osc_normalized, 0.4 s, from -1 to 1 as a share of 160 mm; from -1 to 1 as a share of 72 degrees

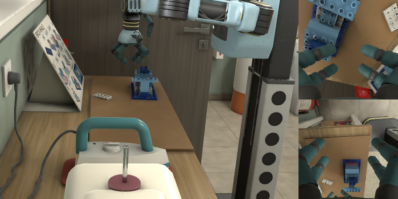R 392 -282 197, 0 0 -100, -100 5 0, 76, tips 19 -46 131, 19 46 131, -19 46 131, -19 -45 131. L 447 -23 119, 0 0 -100, 95 33 0, 34, tips 19 25 110, 19 -25 110, -19 -25 109, -19 25 109. Base. Camera 583 1559 506, -13 -94 -31, -99 12 6

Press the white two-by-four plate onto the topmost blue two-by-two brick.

[0.000, 0.000, 0.000, 0.000, 0.000, 0.000, -0.36, 0.000, 0.000, 0.000, 0.000, 0.000, 0.000, 0.000, 0.000, 0.000, 0.000, 0.000, 0.000, 0.412, 0.324, -0.312, 0.001, 0.000, 0.313, 0.38, 0.000, 0.000, 0.000, 0.000, 0.000, 0.000, 0.000, 0.000, 0.000, 0.000, 0.000, 0.000, 0.000, 0.000, 0.000]
